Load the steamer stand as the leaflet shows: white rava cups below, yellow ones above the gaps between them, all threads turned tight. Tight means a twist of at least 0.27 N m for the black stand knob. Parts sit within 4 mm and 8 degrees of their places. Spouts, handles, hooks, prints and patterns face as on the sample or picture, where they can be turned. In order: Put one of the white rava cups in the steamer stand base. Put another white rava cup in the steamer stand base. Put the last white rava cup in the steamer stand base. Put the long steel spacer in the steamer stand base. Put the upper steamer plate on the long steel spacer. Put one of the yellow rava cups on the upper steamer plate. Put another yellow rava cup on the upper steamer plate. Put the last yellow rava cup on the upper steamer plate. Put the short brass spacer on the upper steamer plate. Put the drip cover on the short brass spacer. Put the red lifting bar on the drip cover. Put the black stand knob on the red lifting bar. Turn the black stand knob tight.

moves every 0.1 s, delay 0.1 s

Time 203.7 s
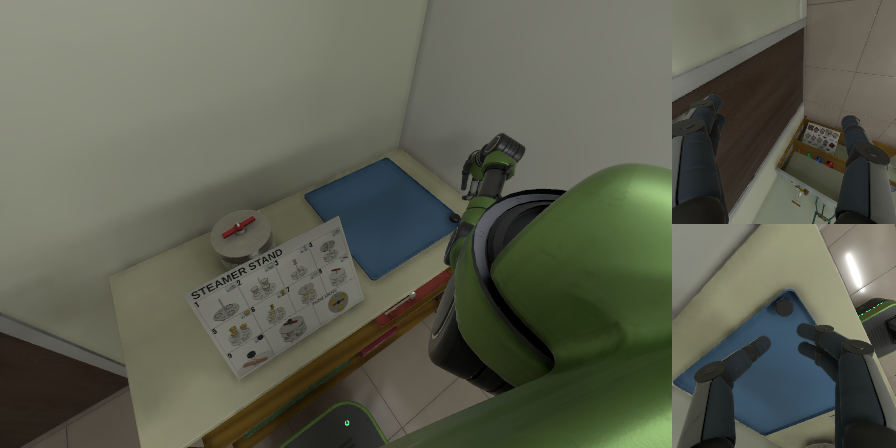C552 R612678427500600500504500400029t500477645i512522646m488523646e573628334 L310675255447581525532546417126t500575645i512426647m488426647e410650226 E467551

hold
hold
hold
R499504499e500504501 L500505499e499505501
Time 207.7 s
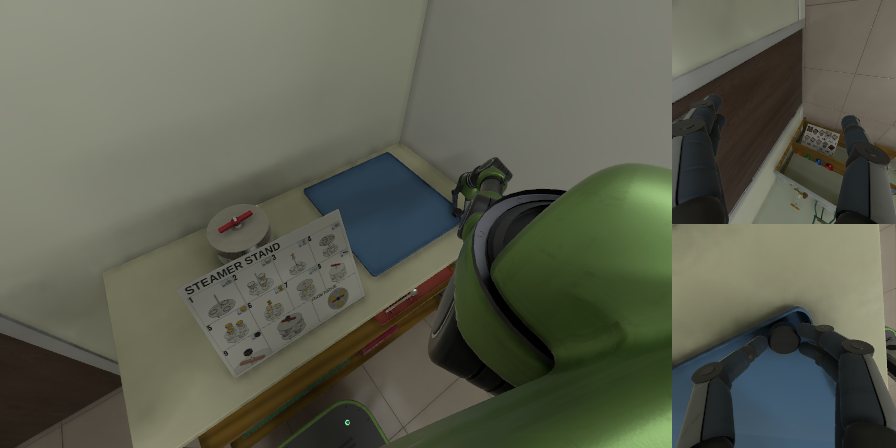C551 R616701431501600495522495403032t500474645i512522646m488524646e580614346 L312674262447581525531546417126t500575645i512426647m488426647e411649231 E467551

R498498499i500496499m500496499
R495498500i500495499
R492498501m500495499
R489498501t500506498i500494498
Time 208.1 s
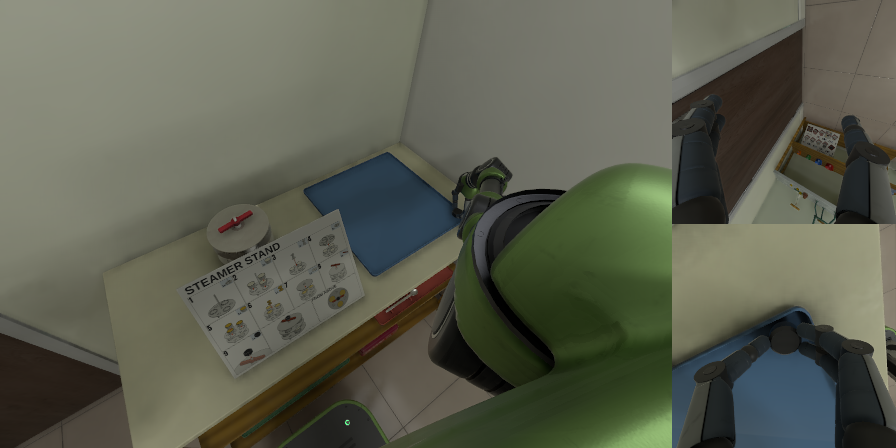C551 R616700432501600495522495403030t500476645i512522647m488523646e580615346 L312674262447581525531546417126t500575645i512426647m488426647e411649231 E467551

R489499501
R491499501m500495499
R494499500
Ri500494499
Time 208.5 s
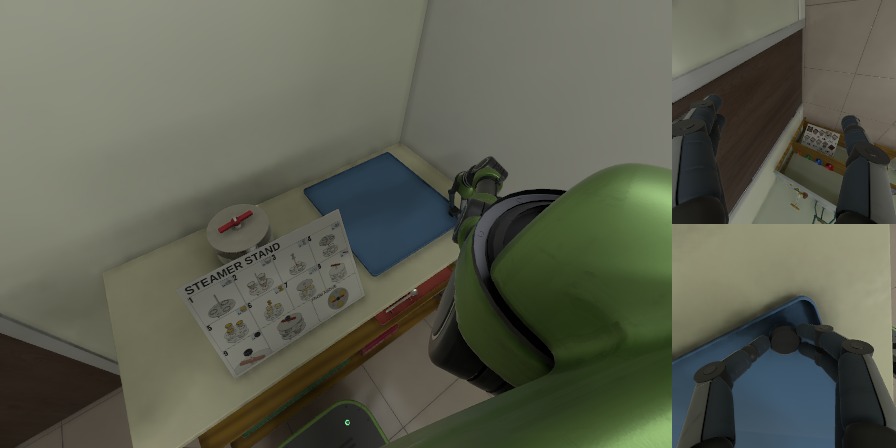C551 R613700432501600495522495403029t500476645i512522646m488523646e578617345 L312674262447581525531546417126t500575645i512426647m488426647e411649231 E467551

hold
Rt500507499m500494499
hold
Rt500507498i500493498
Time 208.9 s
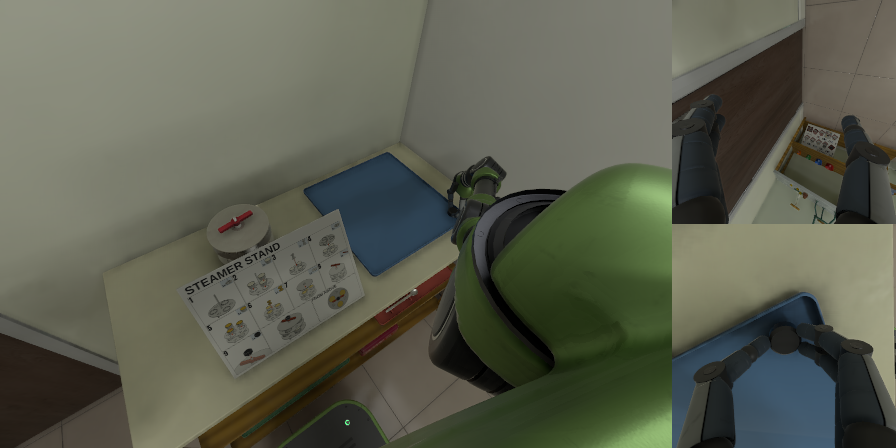C551 R612700432501600495522495403029t500476645i512522647m488523646e578617345 L312674262447581525531546417126t500575645i512426647m488426647e411649231 E467551

Rt500506498i500495498m500496499
R500501498502500500500t500502500i500498500m500499500
R500502498503500501500t500499500i500501500m500501500
R499504498504500501500t500498500i500502500m500502500
